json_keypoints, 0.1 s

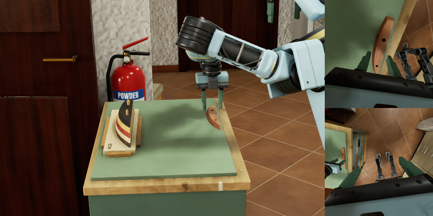R 431 22 333, 0 0 -100, 0 -100 0, 110. L 393 351 59, 0 -1 -100, -42 -91 1, 45. Base. Camera -1172 1282 737, 85 -40 -35, -44 -90 -3
{"right": {"points": [431.2, 21.5, 452.9, 431.3, 86.6, 332.9, 431.3, -43.4, 332.8]}, "left": {"points": [393.7, 352.8, 178.9, 379.8, 321.7, 59.4, 406.8, 380.7, 58.5]}, "base": [0.0, 0.0, 0.000]}

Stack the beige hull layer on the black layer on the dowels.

{"right": {"points": [431.2, 21.5, 452.8, 431.3, 86.6, 332.9, 431.4, -43.4, 332.8]}, "left": {"points": [395.3, 351.0, 168.4, 381.2, 320.8, 48.6, 408.2, 379.9, 48.2]}}
